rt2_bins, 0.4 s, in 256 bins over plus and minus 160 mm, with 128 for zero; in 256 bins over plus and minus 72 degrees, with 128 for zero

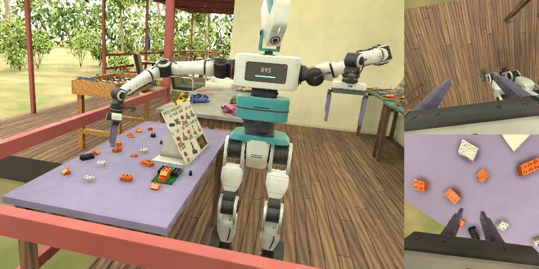R 328 -734 72, 7 -10 -99, 85 53 0, 51. L 327 362 326, 0 0 -100, 0 -100 0, 128. Base. Camera 1898 77 618, -94 -20 -26, -23 97 7

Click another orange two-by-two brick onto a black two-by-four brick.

0 128 128 128 128 128 128 152 128 128 128 128 128 128 0 103 128 128
